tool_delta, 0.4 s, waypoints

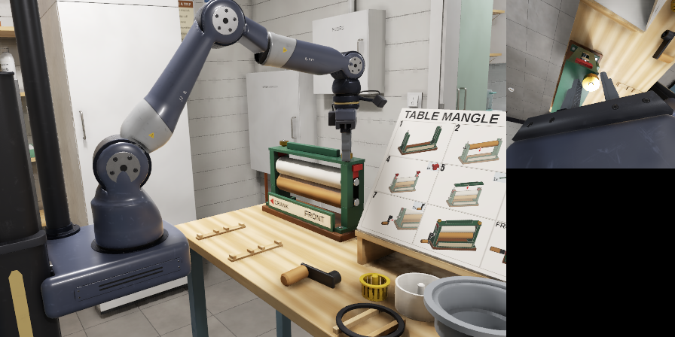R 232 205 1061, 0 100 0, -27 0 -96, 38. Base. Camera 430, -1 21 98, 100 5 0

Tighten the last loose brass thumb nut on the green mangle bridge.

R500500499500500473482 B500500500
